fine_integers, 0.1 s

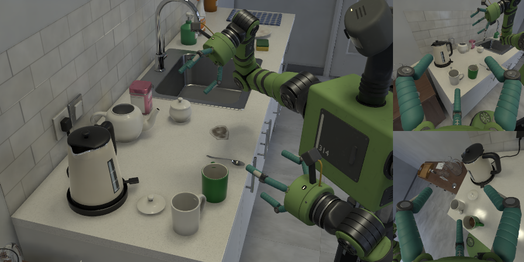R 344 -366 355, 86 13 -50, 9 -99 -11, 102. L 389 42 328, 13 -99 -7, -89 -15 44, 102. Camera 851 583 883, -41 -73 -55, -88 48 0
34352,-36610,35539,-26048,-346,-14965,10200,38879,4217,32789,15236,-8173,9443,10200

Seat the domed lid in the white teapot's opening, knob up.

34515,-36524,35288,-26105,-353,-14893,10200,38879,4217,32789,15236,-8173,9443,10200
